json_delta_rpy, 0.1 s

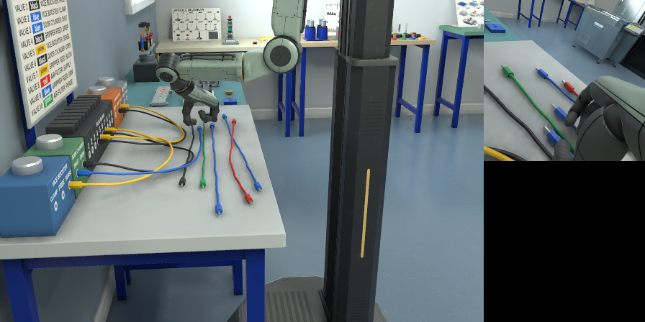R 354 -221 874, 10 -24 -97, -89 -45 2, 12, tips 22 34 129, 23 79 130, 8 52 90, -14 48 79. Base. Camera 275 1443 1357, -3 -94 -35, -100 4 -1

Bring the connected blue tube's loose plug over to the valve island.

{"arm": {"position": {"x": -0.3, "y": -1.5, "z": -6.1}}}
